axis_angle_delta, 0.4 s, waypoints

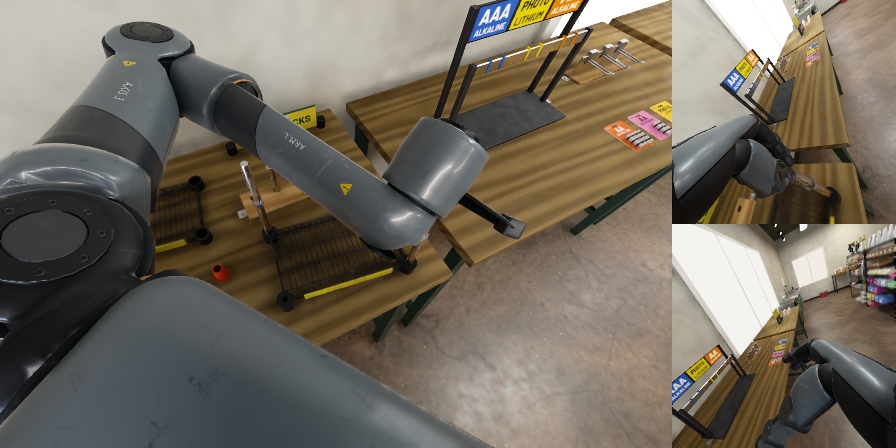R 466 -345 411, 59 61 -53, 72 -69 0, 96, tips 17 -13 122, 29 106 123, 6 107 125, -18 107 121. L 435 20 241, 2 0 -100, -100 6 -2, 4, tips 17 -35 123, 24 -54 124, 6 -58 124, -14 -42 56. Base. Camera 111 32 642, 47 25 -85, 47 -88 0

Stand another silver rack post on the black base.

right position: 0.0 0.0 0.0; rotation: 0.02 -0.33 0.95 0.8
left position: -0.4 0.4 -0.8; rotation: 0.06 0.02 -1.00 22.5; gripper: 0.0; thumb: 0.2 -2.3 -1.0; index: -0.1 0.9 -0.3; middle: 0.0 1.8 -1.1; ring: 0.0 0.0 0.0
base: 0.0 0.0 0.0
